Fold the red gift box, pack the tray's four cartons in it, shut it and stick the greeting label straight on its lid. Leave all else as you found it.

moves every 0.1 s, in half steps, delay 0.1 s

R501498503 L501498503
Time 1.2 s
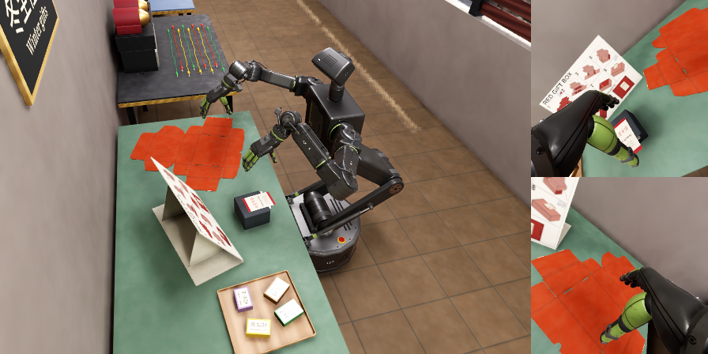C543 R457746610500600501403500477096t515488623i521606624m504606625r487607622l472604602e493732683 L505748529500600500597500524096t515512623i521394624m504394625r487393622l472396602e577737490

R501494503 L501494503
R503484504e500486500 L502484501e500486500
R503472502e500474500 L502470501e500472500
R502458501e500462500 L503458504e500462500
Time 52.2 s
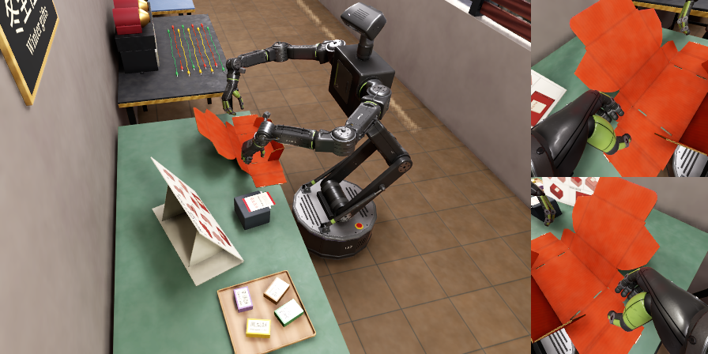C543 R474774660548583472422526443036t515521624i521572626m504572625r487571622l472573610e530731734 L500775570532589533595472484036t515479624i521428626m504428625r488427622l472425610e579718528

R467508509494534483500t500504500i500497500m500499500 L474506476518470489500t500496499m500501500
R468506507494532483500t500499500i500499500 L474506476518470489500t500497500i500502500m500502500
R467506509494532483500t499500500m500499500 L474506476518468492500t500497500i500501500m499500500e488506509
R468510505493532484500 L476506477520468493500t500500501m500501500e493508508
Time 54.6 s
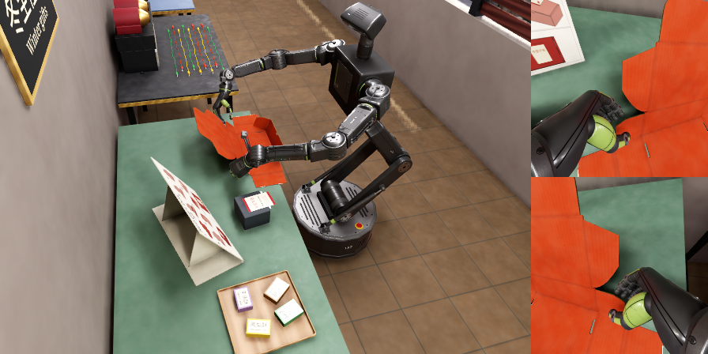C543 R462785655547568443412542478030t515524624i521569626m504569625r487570622l472572610e528737725 L485786569514567572588458522030t515476624i521430625m504431625r488430622l472428610e574728533

R514524476t500505500i500494500m500495500r500494500l500494499 L504522530t500496500i500504500m500505500r500505500l500505500
R510514487t500504500i500494500m500495500r500494500l500494499 L503512520t500496500i500504500m500505500r500505500l500506500
R505504496t500504500i500494500m500495500r500494500l500494500 L502502508i500504500m500505500r500505500l500506500
Rt500504500i500494500m500495500r500494500l500495500 Lt500497500i500504500m500505500r500505500l500506499
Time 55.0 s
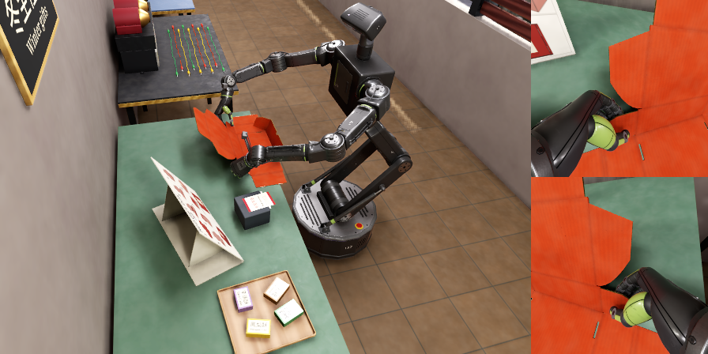C543 R464791650547567443412542477015t515531624i521560626m504562625r487561622l472564609e528739723 L485791575514567573588458523018t515470624i521436625m504438625r488437622l472436610e574730534

Rt500504500i500494500m500495500r500494500l500495500 Lt500496500i500504500m500505500r500505500l500506499
Rt500504500i500494500m500495500r500494500l500495500 Lt500496500i500504500m500505500r500505500l500506500
Rt500505500i500495499m500495500r500495500l501495500 Lt500496500i500505500m500505500r500505500
Rt500505500m500495500l501495500 Lt500496500i500505500m500505500r500505500l500504500
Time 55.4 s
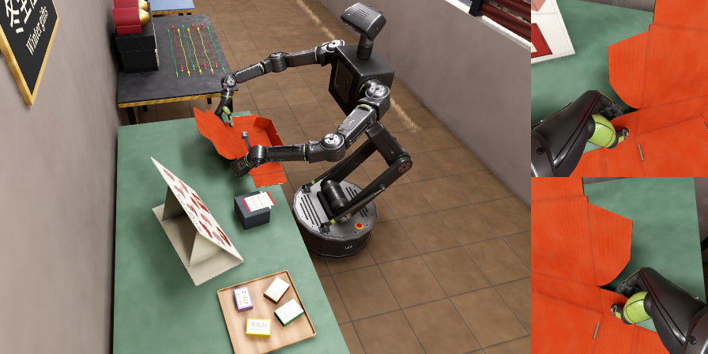C543 R464791650547567443412542477004t515535624i521553626m504555625r487553622l472557609e528739723 L485791575514567573588458523008t515466624i521441625m504445625r488444622l472444609e574730534

Rt500503499i500496499m500500499r500495500l500493500 Lt500496500i500505500m500504500r500505500
Rt501506497i499494498m500500499 Lt500496500i500505500
R503498502499502502500t501510496i499491497m500500499 L504496500499498502500i500503500
R510494503499506513500t501511496 L511492501493494512500t500496499i500502499m500502499r500504500l500504500e515484481
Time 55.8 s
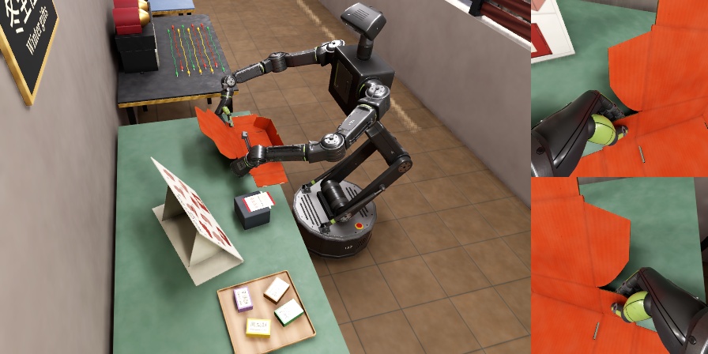C543 R464791650547567443412542477001t515537624i521552626m504553624r487549622l472550609e528739723 L485791575514567573588458523001t515463625i521445626m504448626r488449622l472447609e574730534

R518488505501512526500m500499499r501497499 L519488504487488523500t500492497i500504498m500503498
R525486509500516532500 L527484506487484527500t501489496i499506497
R527488509498516531500 L531486506487484527500r500502499
R524490507498514529500i499492497 L529490505490486526500t500489496i499507497m500504498r500503499
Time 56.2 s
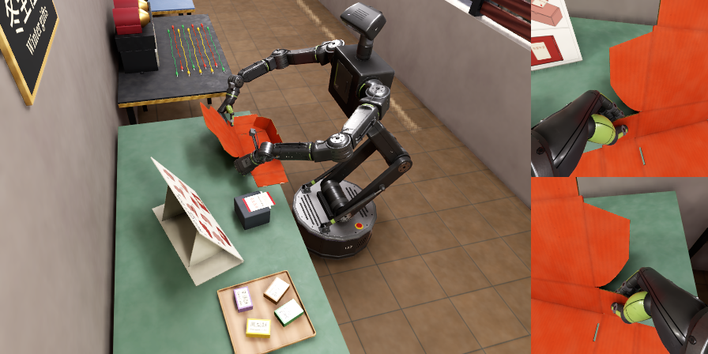C543 R468789651529574440404525485000t515537624i521552626m504552623r487548622l472549609e534738736 L488789575496574567591475534000t516461624i521446625m504449625r487452622l472450609e582723526

R521494507496514528500 L527494506492488523500i500507498
R521496507498516524500 L525498509494486519500e538538485
R527498506499522518500 L526496510493480517500e543558490
R528498504501528514500 L526498510493474512500e534556496
